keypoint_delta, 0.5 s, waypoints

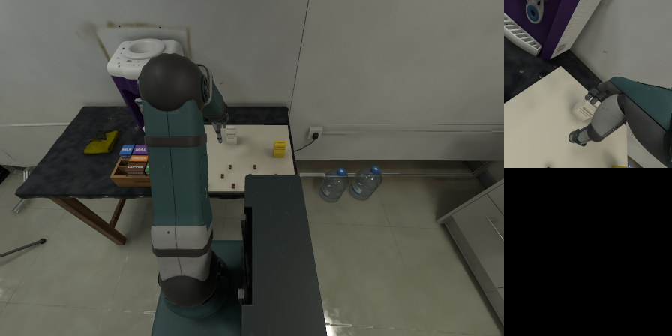R -131 630 680, 0 100 0, 0 0 100, 72, tips 15 4 124, 24 90 125, 6 90 125. Base. Head -90 52. Camera 1533, 0 79 61, 100 0 0

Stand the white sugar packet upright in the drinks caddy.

R499500500501499495501500504t500499500i500500500m500500500 B460500500 E501500
